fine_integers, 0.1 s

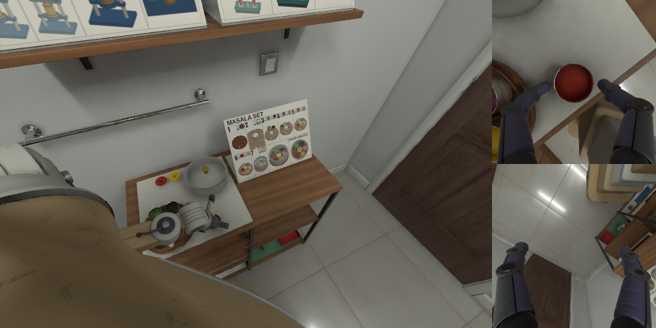R 302 -399 467, 0 0 -100, 0 100 0, 126, tips 0 -74 146, 0 74 147. L 273 320 45, 34 13 -93, 34 -94 0, 67, tips 0 42 146, 0 -41 146. Base. Head 33 49. Camera 78 42 758, 55 36 -76, 55 -84 0
30225,-39870,46708,-5,-31401,-23,12610,0,-7439,14612,0,7363,14674,27334,32041,4509,-29790,-5193,-5566,6707,0,4228,14568,0,-4139,14643,0,0,0,5806,8568

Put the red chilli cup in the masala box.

30214,-39879,46704,-6,-31413,-11,12610,0,-7436,14613,0,7361,14675,27299,32068,4506,-29785,-5187,-5567,6084,0,3728,14568,0,-3639,14643,3,-4,-3,5791,8567
